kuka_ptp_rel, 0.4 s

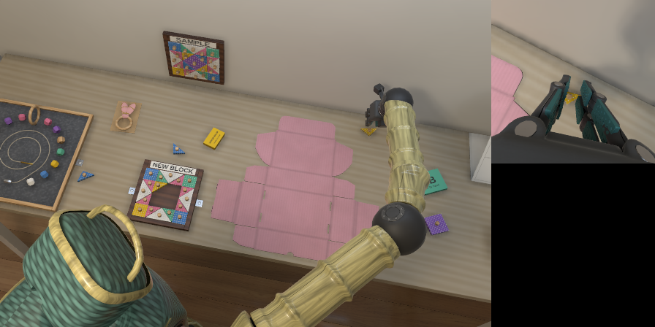R joints 103 27 51 57 -55 -48 -12, 1050 -248 872, 32 20 -93, 51 -86 -1, 21. Torso joints 605. Base. Camera 23 -312 2251, 42 22 -88, 51 -86 3

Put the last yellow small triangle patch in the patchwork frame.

PTP_REL {A1 -1.32, A2 -0.11, A3 0.92, A4 -0.73, A5 -1.02, A6 0.19, A7 0.36}
